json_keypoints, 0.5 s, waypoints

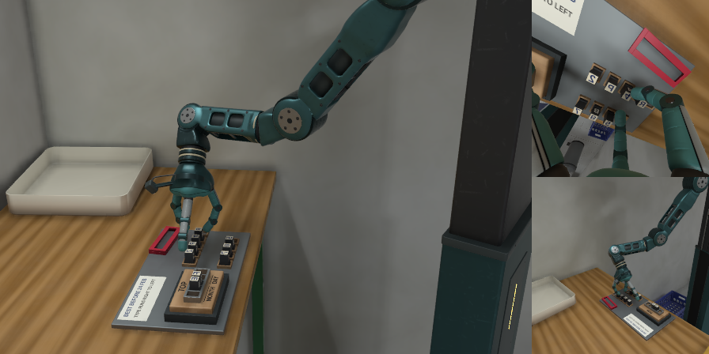R 501 95 72, -1 0 -100, 46 -89 -1, 96, tips 0 -115 131, 23 14 153, -23 13 153. Base. Camera -364 1090 780, 51 -76 -41, -83 -56 -1
{"arm": {"points": [502.1, 94.8, 191.7, 474.7, 147.1, 72.2, 527.8, 43.7, 71.3], "thumb": [0.0, -115.4, 131.4], "index": [23.4, 13.5, 152.9], "middle": [-23.2, 13.4, 152.5]}, "base": [0.0, 0.0, 0.000]}

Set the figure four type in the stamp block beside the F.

{"arm": {"points": [504.8, 93.6, 163.7, 478.0, 145.5, 43.8, 530.5, 41.8, 43.6], "thumb": [0.0, -116.2, 130.7], "index": [23.5, 13.6, 152.9], "middle": [-23.3, 13.5, 152.5]}, "base": [-0.3, 0.0, 0.000]}
